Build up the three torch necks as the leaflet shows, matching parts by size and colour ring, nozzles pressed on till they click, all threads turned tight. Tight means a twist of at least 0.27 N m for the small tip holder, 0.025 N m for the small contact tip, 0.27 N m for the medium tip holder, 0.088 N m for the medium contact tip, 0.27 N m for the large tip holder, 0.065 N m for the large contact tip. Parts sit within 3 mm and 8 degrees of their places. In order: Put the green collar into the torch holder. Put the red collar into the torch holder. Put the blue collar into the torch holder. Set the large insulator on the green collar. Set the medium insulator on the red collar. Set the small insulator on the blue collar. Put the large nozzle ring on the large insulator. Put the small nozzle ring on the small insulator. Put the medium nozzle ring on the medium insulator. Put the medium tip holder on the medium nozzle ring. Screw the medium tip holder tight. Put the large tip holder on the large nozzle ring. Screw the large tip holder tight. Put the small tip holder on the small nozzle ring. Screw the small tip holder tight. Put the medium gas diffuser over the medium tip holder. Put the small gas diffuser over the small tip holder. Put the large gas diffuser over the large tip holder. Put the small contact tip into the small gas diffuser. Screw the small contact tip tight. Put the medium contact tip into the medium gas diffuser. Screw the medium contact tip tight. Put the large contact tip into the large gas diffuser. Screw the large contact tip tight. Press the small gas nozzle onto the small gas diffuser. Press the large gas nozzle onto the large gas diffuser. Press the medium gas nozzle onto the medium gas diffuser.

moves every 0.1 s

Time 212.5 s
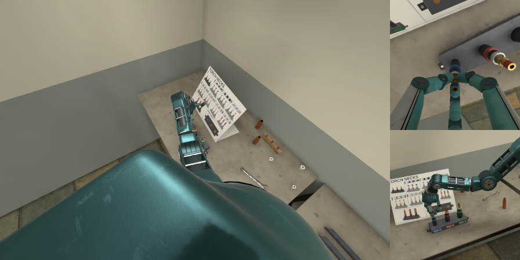C558 R489674380500600500457500410009t500487653i511507653m489507653e496623300

Rt500529479i462478465m536479466
R500500500500502500500m535480467
R500499500500509500500i464479466m534480468
R500499500500517500500t500527481
R500499500500523500500i464479467
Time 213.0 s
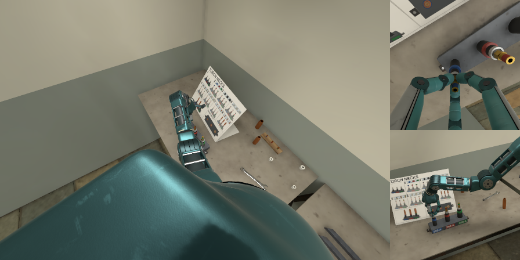C558 R489675380500600500442500418006t500489651i510506652m490506652e495621301

R500499500500526500500t500530477i461477460m538478462
R500499500500528500500t500534473i458476454m541477456
R500499500500527499500t500536469i455474447m543475450
R500499500500523499500
R500499500500519500500
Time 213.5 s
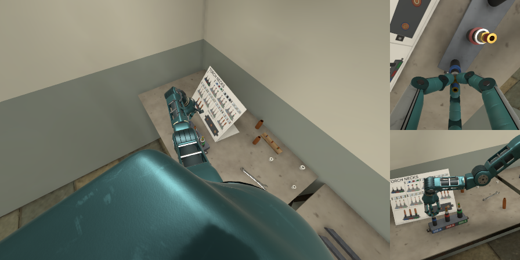C558 R489675380500600500412500452006t500489651i510506652m490506652e491613307

R500498500500515500500t500536470
R500498500500511500500
hold
hold
R500498500501502500500
